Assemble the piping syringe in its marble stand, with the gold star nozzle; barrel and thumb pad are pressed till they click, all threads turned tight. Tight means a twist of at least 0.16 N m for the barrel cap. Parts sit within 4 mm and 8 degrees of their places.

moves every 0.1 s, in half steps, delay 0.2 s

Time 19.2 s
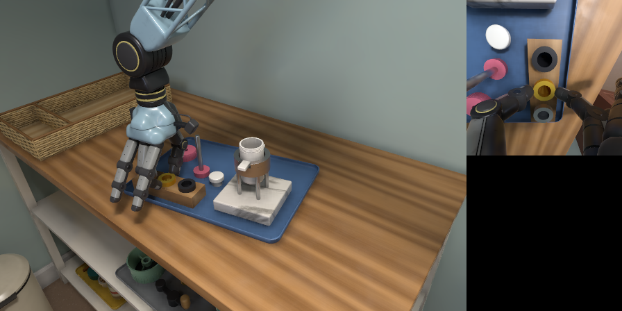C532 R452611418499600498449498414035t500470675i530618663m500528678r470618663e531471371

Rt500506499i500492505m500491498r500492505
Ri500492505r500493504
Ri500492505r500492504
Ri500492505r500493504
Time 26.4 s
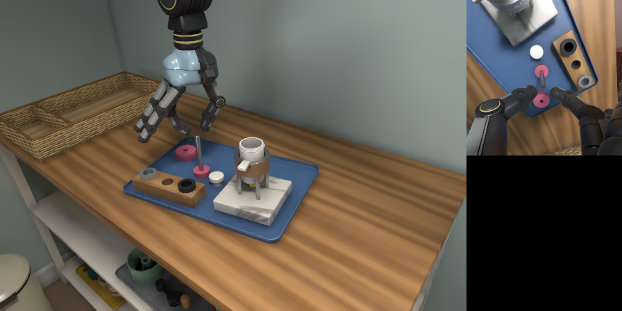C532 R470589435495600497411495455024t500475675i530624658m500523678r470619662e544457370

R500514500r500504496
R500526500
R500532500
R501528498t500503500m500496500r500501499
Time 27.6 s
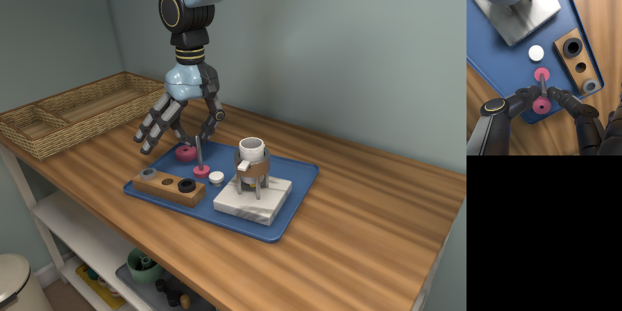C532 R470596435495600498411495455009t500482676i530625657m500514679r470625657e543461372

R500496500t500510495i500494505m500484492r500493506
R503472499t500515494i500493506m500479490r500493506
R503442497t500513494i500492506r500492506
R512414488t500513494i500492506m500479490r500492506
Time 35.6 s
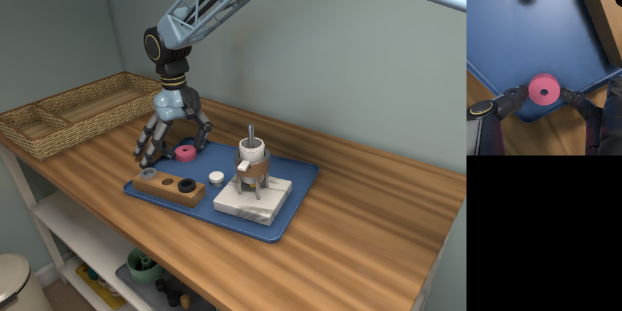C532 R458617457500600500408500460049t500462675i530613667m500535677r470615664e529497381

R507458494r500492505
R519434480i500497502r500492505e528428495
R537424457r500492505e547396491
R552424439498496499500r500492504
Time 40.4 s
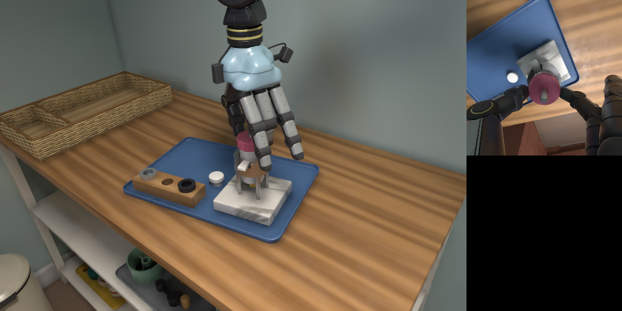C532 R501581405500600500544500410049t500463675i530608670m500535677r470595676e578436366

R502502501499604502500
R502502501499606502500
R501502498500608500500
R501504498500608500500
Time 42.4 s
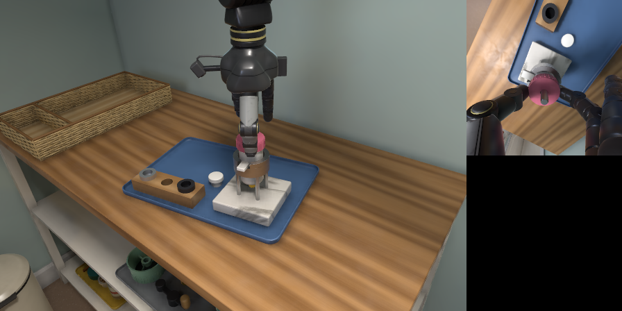C532 R502582405500600500529500596049t500462676i530608670m500535677r470595676e538430333

R494504498499606502500
R494504500499606502500
R494504500500606500500
R494504500500604500500
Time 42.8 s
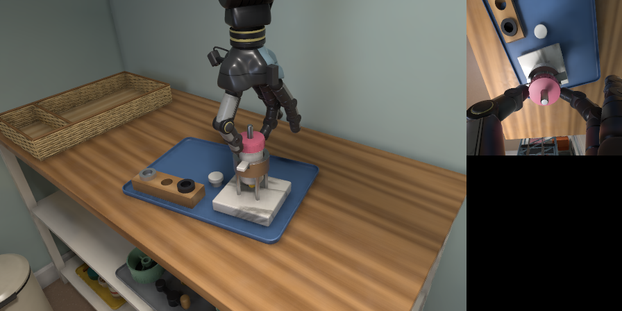C532 R501582405500600500587500550049t500463676i530608670m500535677r470595676e530432326

R495504502500602500500
R495504502499602502500
R497504503499604502500
R497504503500604500500
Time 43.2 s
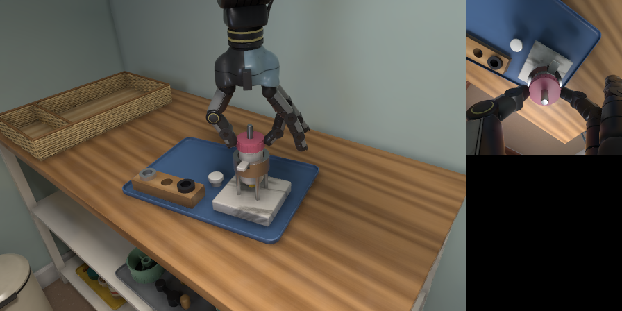C532 R501582405500600500598500479049t500463676i530608670m500536677r470595676e521436320

R499504502500602500500
R499504502500600500500
R501504503500600500500
R501504503500588500500
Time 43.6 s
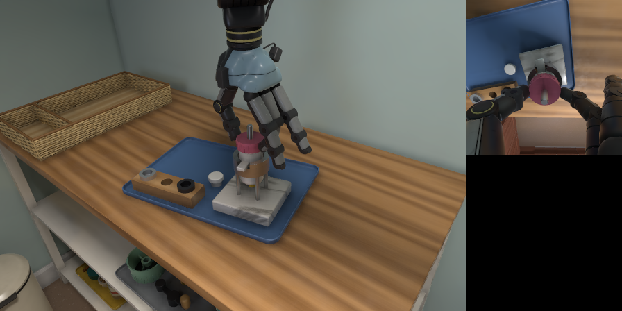C532 R500582405500600500559500419049t500463676i530608670m500536677r470595676e513442314

R502504501500572500500t500512497i500499500m500480495r500499500e456540471
R502504501500544500500t500505499m500492499e460536472
R501502498t500499500i500501500m500500501r500501500
Rm500501500r500501500
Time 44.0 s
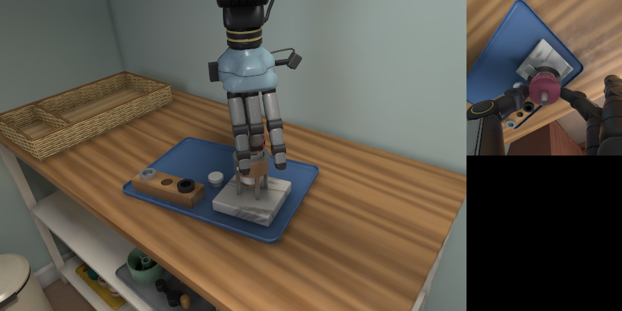C532 R500582405500600500512500401050t500463676i530606671m500536677r470594676e504449309

R502502501500500500500
Rt500500499m500501500
Rt500498500m500502500
Rt500493500i500504498m500506500r500507497
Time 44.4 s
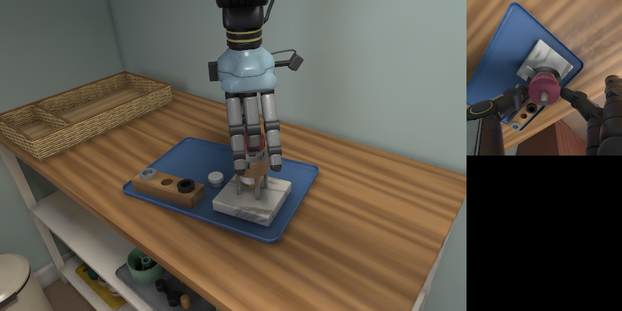C532 R500582405500600500511500401054t500461676i530608670m500538678r470596676e504449309

Rt500491500i500510493m500507500r500517491
Rt500494500m500504500r500517490
Rt500498500r500514491
R503500499500490500500i500505496r500511491
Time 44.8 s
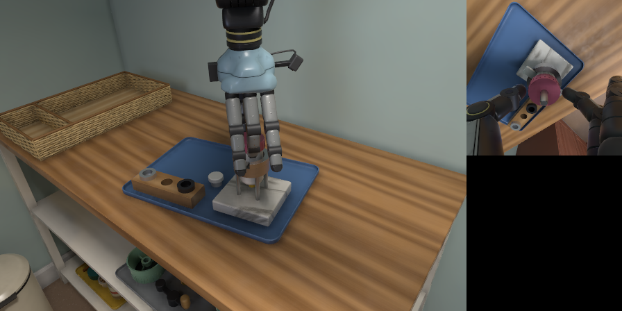C532 R500582405500600500511500401067t500454676i530615665m500544678r470610669e504449309

R503500499500462500500i500505496r500510492
R503498499500434500500i500505496r500507494
R503498499500414500500i500505495r500505496
R501500498500404500500i500504496
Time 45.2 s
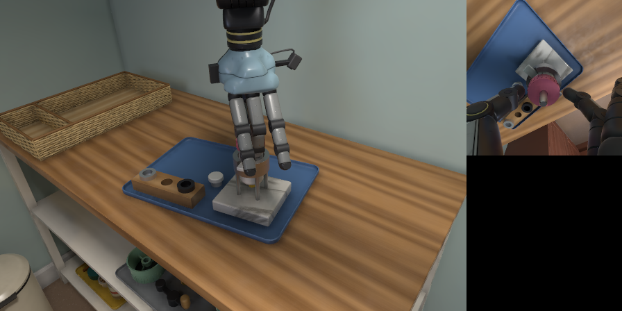C532 R501582405500600500534500406067t500454676i530620661m500544678r470623658e507447311

R500500500500400500500i500505496r500502498
R501498503500400500500
R502498501500400500500i500504496
R500498500500400500500i500501499e539476527
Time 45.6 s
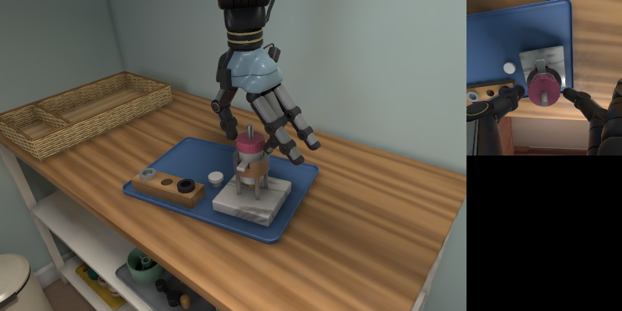C532 R501582405501600500587499450067t500454676i530624658m500544678r470623659e515440316

R500500500500400500500r500503497
R499500502500398500500
R502500501500398500500
R500498500499396502500
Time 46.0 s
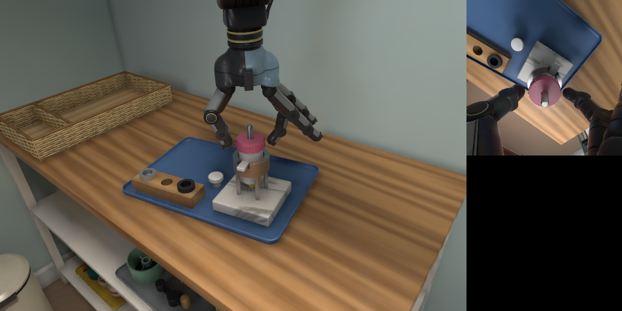C532 R501582405501600500598499520067t500454676i530625657m500544678r470622659e523436322

R500498500499396502500
R499498502500396500500
R500500500500396500500
R498500499500396500500
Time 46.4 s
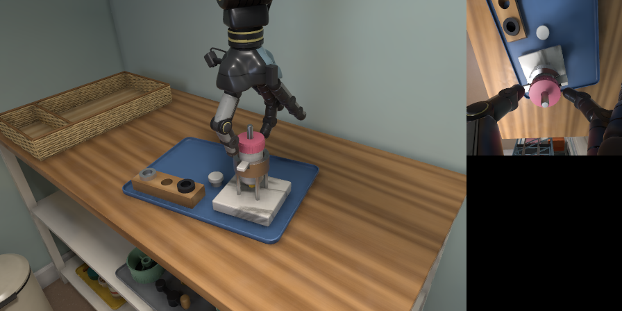C532 R501582405500600500558500581067t500454676i530625657m500544678r470622659e532432329

R502498501500396500500
R502498501500396500500
R500500500500396500500
R500500500500396500500
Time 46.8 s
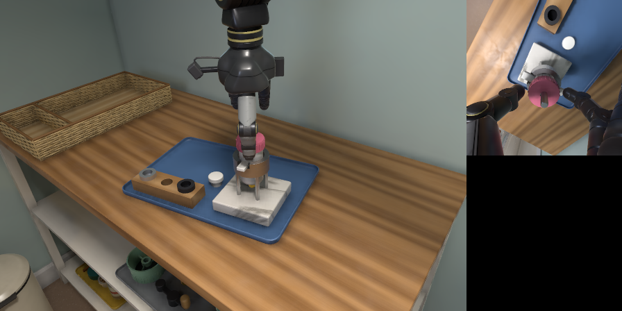C532 R501582405500600500488500599067t500454676i530625657m500544678r470622659e540430335

R500500500500396500500
R500500500500396500500
R500500500500396500500
R500500500500396500500
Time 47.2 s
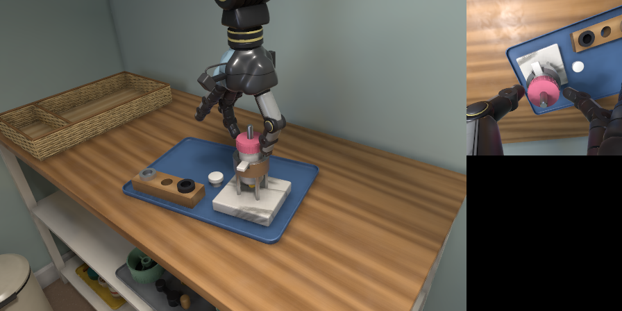C532 R501582405500600500423500564067t500454676i530625657m500544678r470622659e547429341

R501500498500396500500e531500524
R501500498500396500500
R500500500500396500500
R502500501500396500500
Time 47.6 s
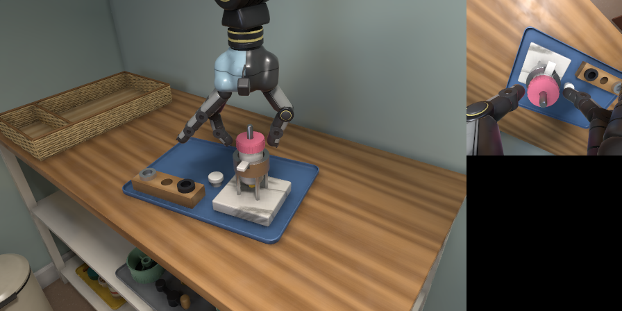C532 R501582405500600500400500504067t500454676i530625657m500544678r470622659e553429345

R502500501500396500500
R500500500501396498500
R500500500501396498500
R500500500500398500500
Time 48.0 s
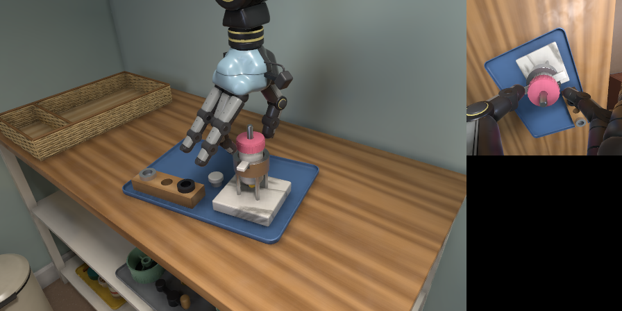C532 R501582405500600500430500428067t500454676i530625657m500544678r470622659e562430352

R503500499500406500500
R502500501500416500500t500502500m500498500r500502498
R498500499500436500500t500505500m500495500
R500500500500458500500t500509500m500491500
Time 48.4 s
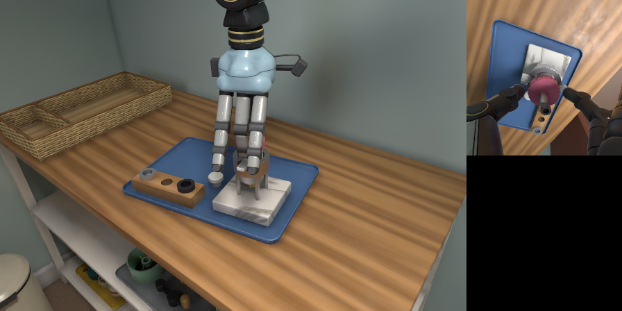C532 R501582405500600500491500400066t500454676i530625657m500543678r470622659e569432358

R501500498500480500500t500505500m500495500r500503497
Rt500505500m500495500
Rt500501500m500499500
Rt500506499i500497503m500491498r500502498
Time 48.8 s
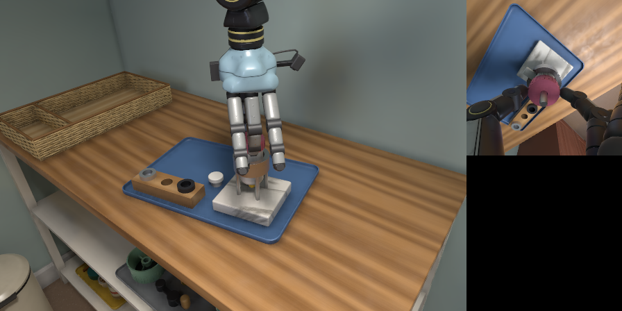C532 R501582405500600500511500401054t500460676i530625657m500537678r470621660e571433360

Rt500512498i500493506m500482496r500498501
R500500500500514500500t500515497i500493506m500478494r500494504
R500500500500536500500i500492506r500493505
R500500500499566502500t500516496i500492506m500478494r500496503
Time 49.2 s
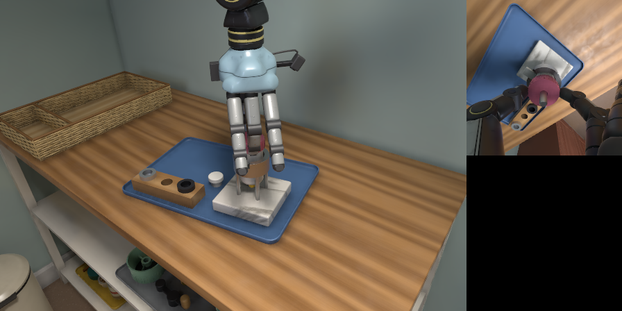C532 R501582405500600500507500400050t500461676i530619662m500535678r470614666e571433359

R498500499499590502500i500492506r500499501
R500500500500602500500i500492505
R498500499498606499500i500492505r500501499
R498500499500606500500i500493504
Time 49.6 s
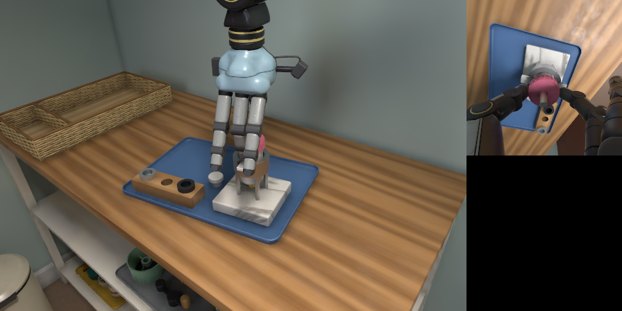C532 R501582405500600500452500412050t500462676i530610669m500535677r470608670e565431355

R500502500500606500500i500492504
R498500499500606500500r500497502
R498500499500608500500i500494503r500495503
R498500499500608500500i500494503
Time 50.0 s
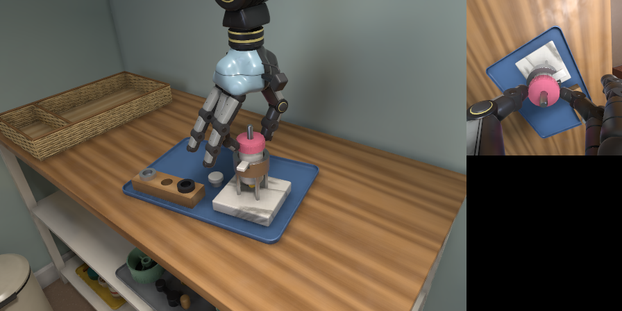C532 R501582405500600500405500470050t500462676i530600674m500535677r470608670e557429349

R498500499500606500500
R500502500500606500500
R500502500500606500500i500499500r500498501
R498500499499606502500
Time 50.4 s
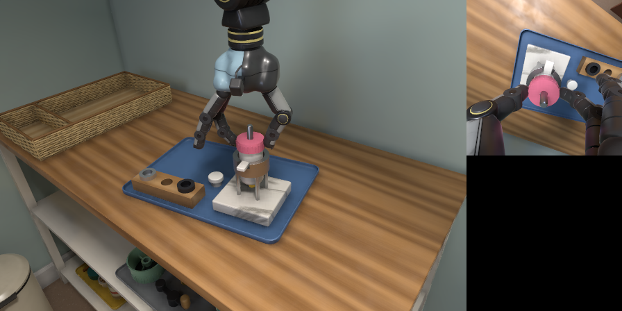C532 R501582405500600500410500544050t500462675i530595676m500535677r470603673e549429343

R498500499499606502500
R498502499500606500500r500498501
R498502499500606500500
R498502499500606500500
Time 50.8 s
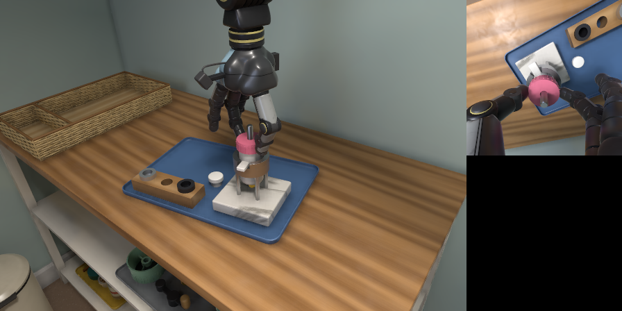C532 R501582405500600500465500594050t500462675i530594676m500535677r470602674e542430337

R501502498500608500500
R499502497500606500500r500498501
R499502497500606500500e453514463
R499502497500606500500
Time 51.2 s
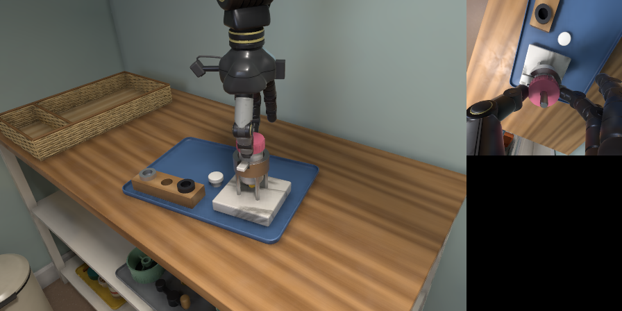C532 R501582405500600500540500592050t500462675i530594676m500535678r470600674e534431331

R498502499500606500500
R499502497500606500500
R499502497498604499500
R499502497498602499500
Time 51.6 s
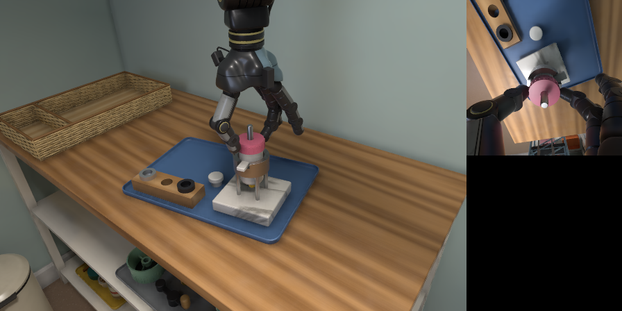C532 R501582405500600500592500540050t500462675i530594676m500535678r470599675e525434324

R499502497500602500500
R499502497500602500500
R499502497500602500500
R499502497500600500500
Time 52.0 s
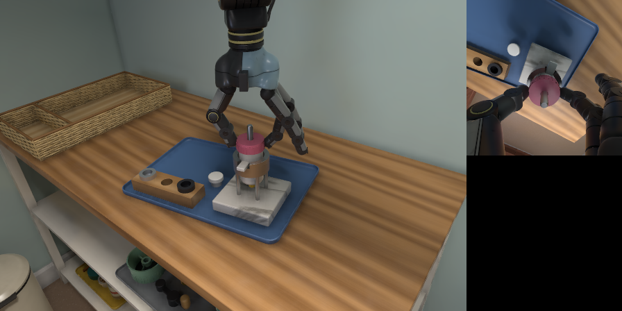C532 R501582405500600500595500468050t500462675i530594676m500535678r470599675e517439318

R499502497500600500500
R499504497499600502500
R499502497499592502500
R499502497500576500500
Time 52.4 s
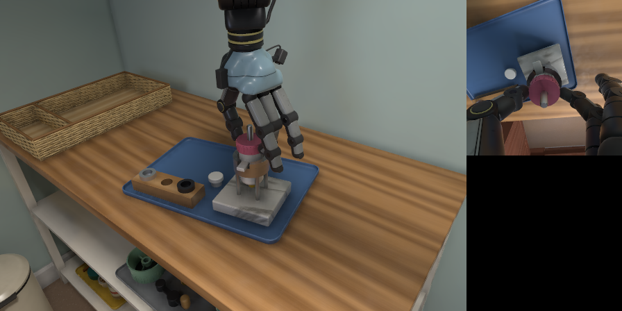C532 R501583405500600500550500414050t500462675i530594676m500535678r470599675e509445312

R499502497500556500500t500509498m500486497e474526480
R499500497500530500500t500502500m500498500
Rt500500499m500501500
Rt500500499
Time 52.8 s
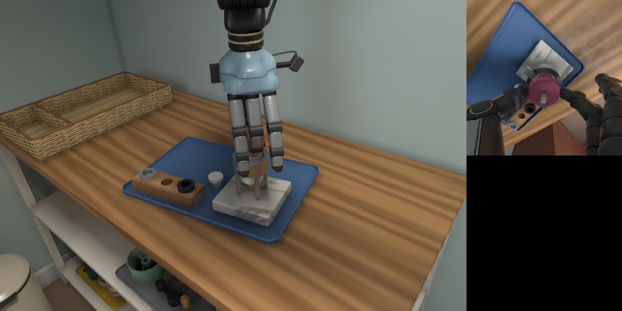C532 R501582405500600500510500401051t500461676i530594676m500535678r470599675e504450308

Rm500501500
Rt500499500m500501500
Rt500497500m500504500
Rt500494501i500514493m500507500r500512493
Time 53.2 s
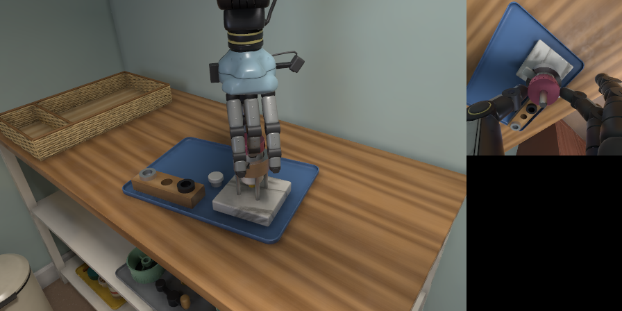C532 R501583405500600500510500401055t500459675i530594676m500537678r470599675e503450308

Rt500493501i500517491r500515490
Rt500496500i500517490r500515490
R500500500500488500500t500499500i500516489r500514490
R500500500500462500500i500513490r500511491
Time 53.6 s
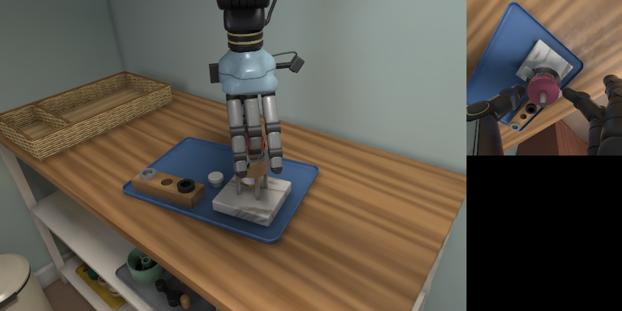C532 R501583405500600500511500401067t500453676i530610668m500543678r470613666e503450308

R502500501500436500500i500509493r500507494
R504498502500416500500
R502498501500404500500i500502498r500502498
R500498500500400500500i500501499
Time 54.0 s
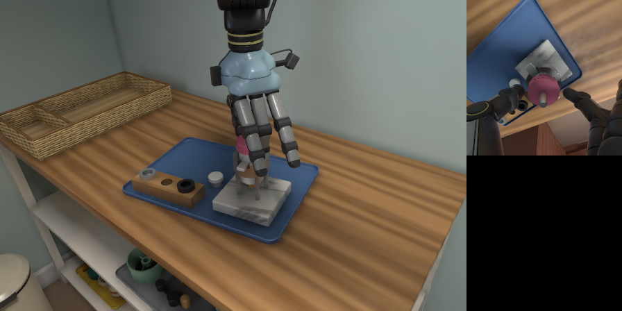C532 R501583405500600500549500413067t500453676i530624658m500544678r470623658e508446311

R500498500500400500500r500501499
R500498500500400500500
R499500502500400500500
R499500502500400500500
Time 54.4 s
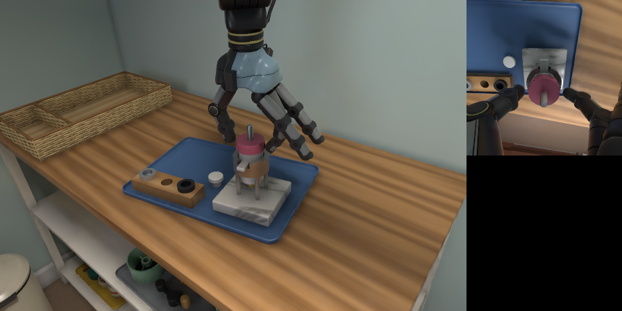C532 R501583405500600500594500466067t500453676i530625657m500544678r470624657e517439318

R499498502502398501500
R502498501500396500500
R502498501500396500500
R500500500500396500500
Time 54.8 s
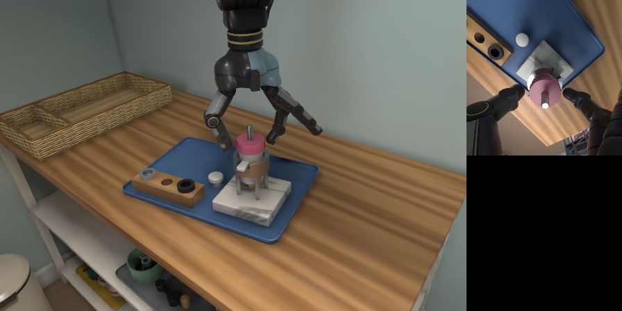C532 R501583405500600500593500538067t500453676i530625657m500544678r470625657e525435324

R500500500500396500500
R500498500500396500500
R499500502500396500500
R500500500500396500500
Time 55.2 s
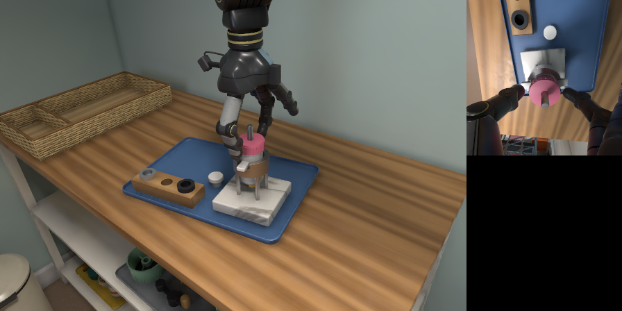C532 R501583405500600500542500591067t500453676i530625657m500544678r470625657e533432330

R501498498500396500500
R500498500500396500500
R500500500500396500500
R500500500498396499500e531496528
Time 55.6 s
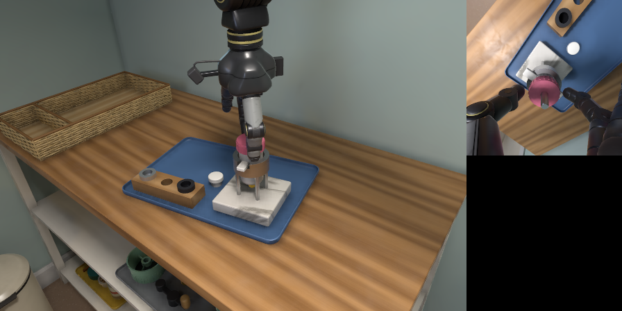C532 R501582405500600501469499595067t500453676i530625657m500544678r470625657e541430336

R500500500498396499500
R500500500500396500500
R502500501500396500500
R502498501500396500500
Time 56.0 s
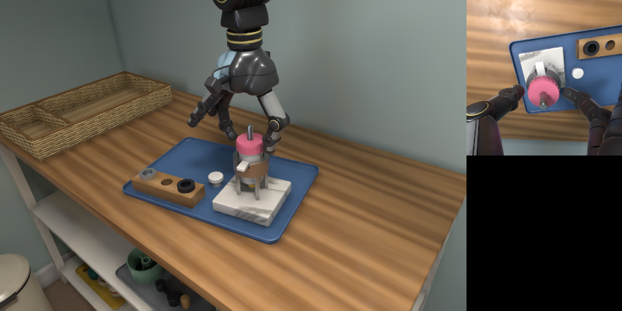C532 R500583405500600500413500549067t500453676i530625657m500544678r470625657e548429342

R500500500500396500500
R500500500500396500500
R501500498500396500500
R501500498500396500500
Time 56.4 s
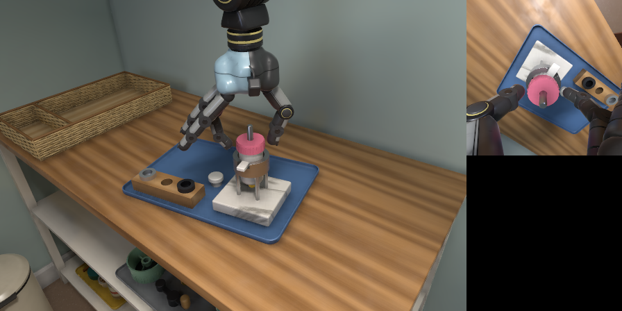C532 R501583405500600500401500486067t500453676i530625657m500544678r470625657e554429346

R500500500500396500500
R502500501500396500500
R502500501500398500500
R501500498500406500500
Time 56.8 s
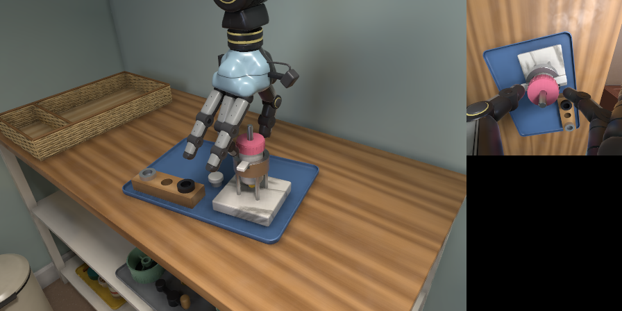C532 R501582405500600500445500417067t500453676i530625657m500544678r470625657e564431354

R500500500500416500500t500502500m500498500
R500500500500436500500t500506500m500495500
R500500500500458500500t500509500m500491500
R500500500500480500500t500501500m500499500
